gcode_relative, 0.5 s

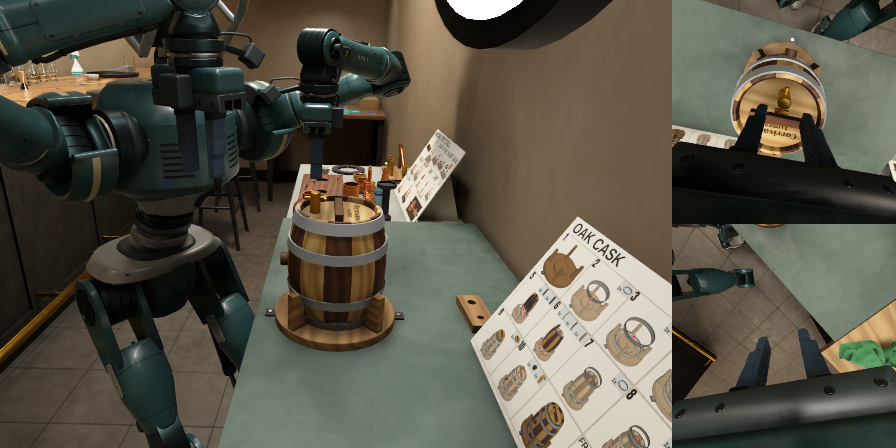R 372 -192 378, 0 1 -100, 99 12 0, 34. L 329 92 313, 0 0 -100, -62 79 0, 40. Base. Camera 860 -563 531, -55 75 -36, 80 60 4

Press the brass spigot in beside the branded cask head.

T2 G91 G1 X0.3 Y0.2 Z90.8
